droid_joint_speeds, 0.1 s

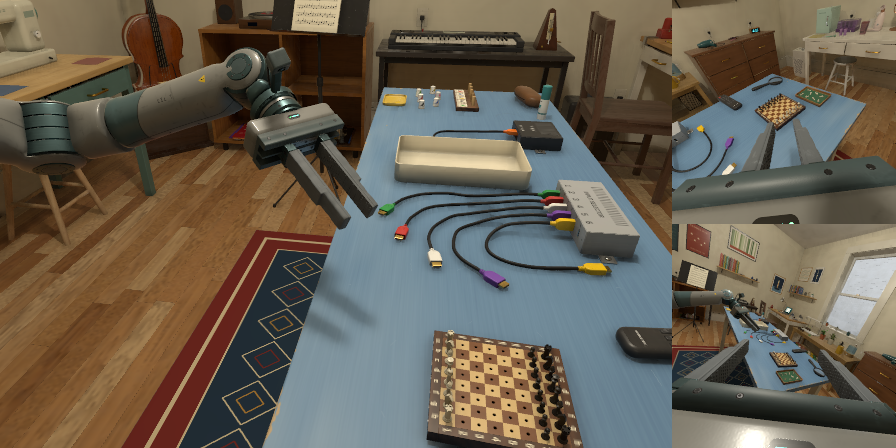R joints 23 6 -10 141 -128 77 -18, 526 -2 291, 55 83 -7, 83 -53 18, 128. L joints 22 57 -1 85 -80 63 -49, 680 497 152, 67 -57 -47, -66 -76 -1, 34. Torso joints 645. Camera 748 -18 436, -15 85 -51, 99 17 -1

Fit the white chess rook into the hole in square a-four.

[-0.03, 0.00, 0.00, 0.00, 0.00, -0.02, -0.02, 0.00, 0.84, -0.46, -0.49, -1.02, -0.29, 0.48, -0.70, 0.73, 0.010]
